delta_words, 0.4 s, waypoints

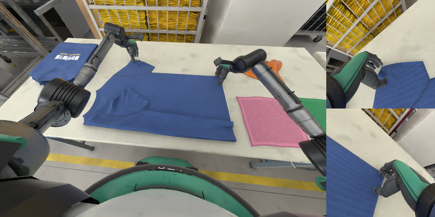R 303 447 444, 0 100 0, 10 0 100, 45, tips 15 17 125, 21 77 125, 4 77 125, -12 77 122, -28 79 109. L -179 425 606, 0 100 0, -9 0 -100, 44, tips 15 -17 124, 21 -77 125, 4 -77 125, -12 -77 122, -28 -79 109. Base. Head 6 53. Camera 1272, -1 87 50, 100 1 0

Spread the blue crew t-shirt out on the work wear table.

R down 6 tipaway 0 close 1t500500500i500501500m500500500r499500500l500500500 L left 7 down 29 near 4 tipaway 0 open 1t500500500i500500500m500500500r500500500l500500500 B500500500
